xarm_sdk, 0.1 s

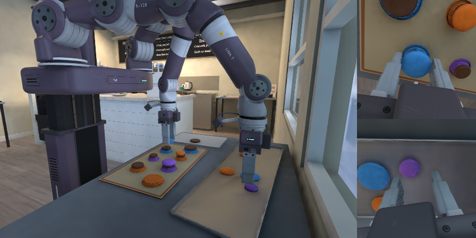R 555 -84 51, 0 -1 -100, 0 -100 1, 45. L 240 105 60, 0 0 -100, -1 -100 0, 45. Base. Camera 554 -580 285, -36 91 -18, 93 37 0
right.set_servo_cartesian([554.9, -84.3, 50.8, 179.6, 0.1, 0.2])
right.set_gripper_position(409)
left.set_servo_cartesian([240.3, 105.2, 60.3, 179.9, -0.2, -0.3])
left.set_gripper_position(404)
base.move(0.0, 0.0, 0.0)

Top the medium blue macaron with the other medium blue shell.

right.set_servo_cartesian([565.8, -74.1, 43.7, 179.9, -0.5, 0.2])
left.set_servo_cartesian([227.7, 105.8, 59.7, 179.9, 0.0, -0.3])
left.set_gripper_position(392)
base.move(-0.1, 0.0, 0.0)
